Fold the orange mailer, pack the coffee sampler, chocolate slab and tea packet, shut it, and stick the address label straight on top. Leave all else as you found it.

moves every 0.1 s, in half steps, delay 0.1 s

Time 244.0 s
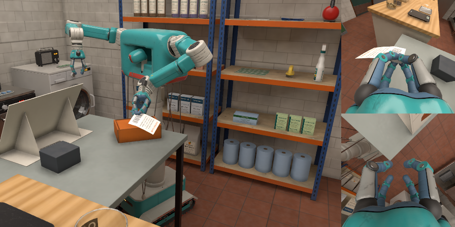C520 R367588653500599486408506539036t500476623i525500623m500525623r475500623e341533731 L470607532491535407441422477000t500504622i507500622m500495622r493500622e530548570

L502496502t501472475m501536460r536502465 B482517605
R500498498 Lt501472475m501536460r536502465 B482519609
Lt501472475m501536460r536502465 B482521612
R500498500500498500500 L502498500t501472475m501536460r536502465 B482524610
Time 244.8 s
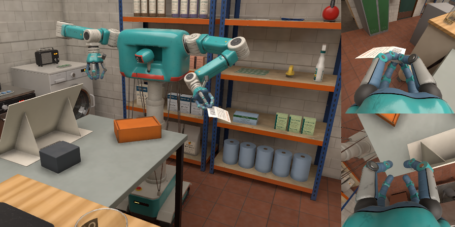C520 R402588623506599487400506493036t500476623i525500623m500525623r475500623e344533681 L547606561533534412458422454000t500504622i507500622m500495622r493500622e585548621

Lt501472475m502536459r536503465 B487536590
L498496500t501472475m502536459r536503465 B490538584
Lt501472475m502536460r536503466 B493540579
Lt501472475m502536459r536503466 B496541572
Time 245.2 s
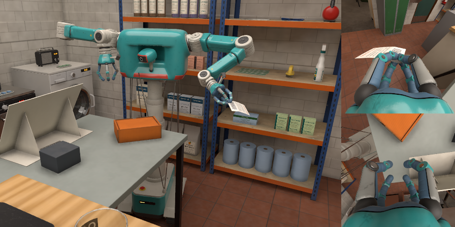C520 R418588617508599489403506476036t500476623i525500623m500525623r475500623e352533663 L572606581548534419466422447000t500504622i507500622m500495622r493500622e599548648

Lt501472475m502536459r536503466 B499542563
R500498500 L500500498t501471475m502536459r536503466 B501544546
R498498500500502500500 Lt501471475m502536459r536503466 B502545524
R494498501 L494496497t501471475m502536459r536503466 B503547509
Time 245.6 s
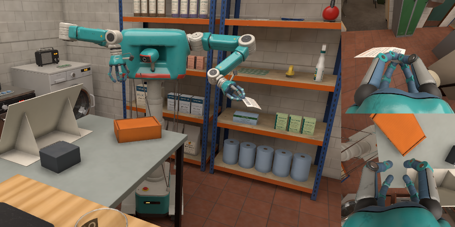C520 R433588611510599490408505462036t500476623i525500623m500525623r475500623e361533646 L591607598559535427475422442000t500504622i507500622m500495622r493500622e608548670

Lt501471475m502536459r535503466
Lt501471474m502536459r535503466
L500498500t501471474m502536459r535503466
R498498502 Lt501471474m502536459r535503466
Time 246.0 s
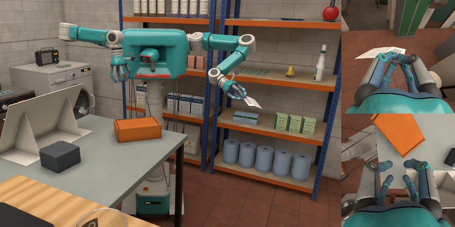C520 R434588610510599490408506461036t500476623i525500623m500525623r475500623e362533643 L592607599560535428476422442000t500504622i507500622m500495622r493500622e609548673

Lt501471474m502536459r535503466
Lt501471474m502536459r535503466
Lt501471474m502536459r535503466
Lt501471474m502536459r535503466
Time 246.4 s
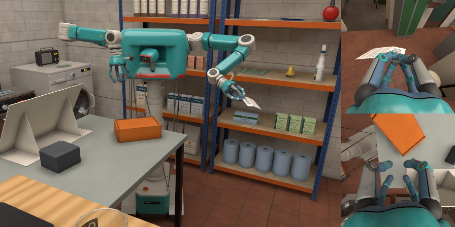C520 R433588611510599490408506462036t500476623i525500623m500525623r475500623e361533645 L591606598560534427475422442000t500504622i507500622m500495622r493500622e608548671

Lt501471475m502536459r535503467
Lt501471474m502536459r535503467
R500500500500496500500t500497500i503500500m500503500r497500500 L478498501500508500500t501471474m502536459r535503467 B500500499
R497506493500490502500 L436500494500524500500t501471474m502536459r535503467
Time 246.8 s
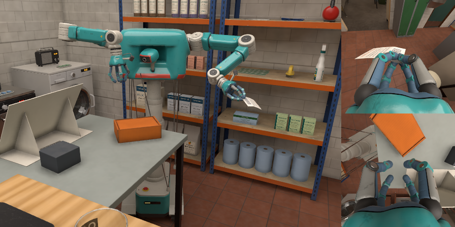C520 R433588610510599490408506462036t500475623i525500623m500525623r475500623e361533645 L591607598559535427475422442000t500504622i507500622m500495622r493500622e608548671

R498510490500486502500 L406502490500534500500t501471474m502536459r535503467
R488512486502486502500 L388502481500540500500t501471474m502536459r535504467
R488514484502486502500 L390502481500540500500t501471474m502536459r535504467
R494510487501484504500 L397502489500540500500t501471474m502536459r535504467
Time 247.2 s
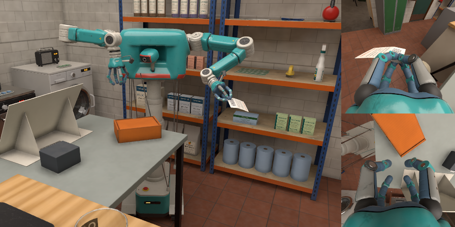C520 R431591608509599492412505453042t500473623i527500623m500527623r472500623e362535644 L569608594539535415461423450000t500504622i507500622m500495622r493500622e605551667

R502508488499482504500 L402502493500538500500t501471474m502536459r535504467
R502510484500484502500 L402502493500538500500t501471474m502536459r535504468e478504470
R499514482502484502500 L401502489500538500500t501471474m502536459r535504468
R496512483502484502500 L399502487500538500500t501471474m502536459r535504468
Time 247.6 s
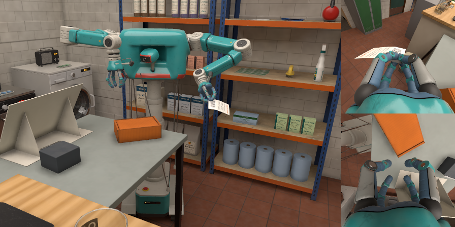C520 R431594604508599494418503443042t500473623i527500623m500527623r472500623e363537643 L547609592513535407448423464000t500504622i507500622m500495622r493500622e600554660

R498510488501484504500 L399502489500538500500t501471474m502536459r535504468
R498510488499484504500 L398502493500538500500t501471474m502536459r534504468
R496512485500484502500 L399506497500538500500t501471474m502536459r534504468
R496512485502484502500 L398506503500540502500t501471474m502536459r534504468
